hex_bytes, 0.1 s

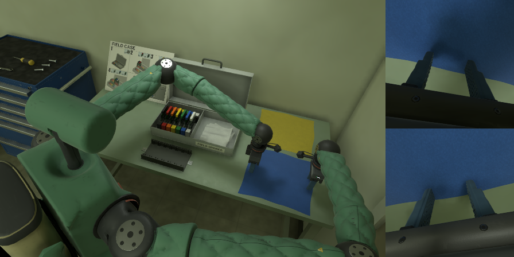R 553 961 700, 0 100 0, 35 0 94, 51. L 310 962 789, 0 100 1, -35 1 -94, 50. Base. Camera 1835, 2 68 73, 100 -3 0

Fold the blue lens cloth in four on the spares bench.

80080080080080080089D8008008008008008008AD800800800
